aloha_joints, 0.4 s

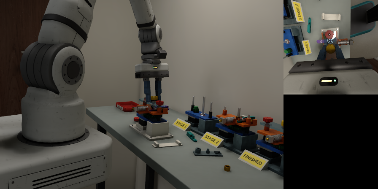R joints -20 23 119 -15 45 133, 469 104 126, -5 -21 -98, -98 22 0, 29. Torso joints 471. Base. Camera -233 -660 349, 63 75 -20, 77 -64 5
[-0.344, 0.403, 2.084, -0.258, 0.791, 2.330, 0.26, 0.471, 0.000, 0.000, 0.000]

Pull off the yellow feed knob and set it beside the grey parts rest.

[-0.345, 0.396, 2.083, -0.258, 0.799, 2.329, 0.18, 0.471, 0.000, 0.000, 0.000]
